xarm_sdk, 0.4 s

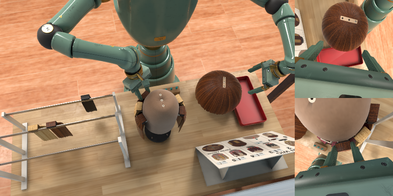R 472 -149 298, 29 21 -94, 59 -81 0, 37. L 479 364 235, -19 -46 -87, -93 38 0, 110. Base. Camera 920 -231 1205, -42 9 -90, 20 98 0
right.set_servo_cartesian([472.3, -149.3, 297.8, -179.8, -20.8, 35.9])
right.set_gripper_position(286)
left.set_servo_cartesian([478.9, 364.2, 235.4, -179.8, -29.9, -112.4])
left.set_gripper_position(850)
base.move(0.0, 0.0, 0.0)

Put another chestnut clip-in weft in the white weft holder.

right.set_servo_cartesian([448.8, -192.9, 312.7, -180.1, -19.4, 33.5])
right.set_gripper_position(210)
left.set_servo_cartesian([478.8, 364.5, 235.4, -179.7, -29.9, -112.5])
base.move(0.1, 0.2, 0.0)
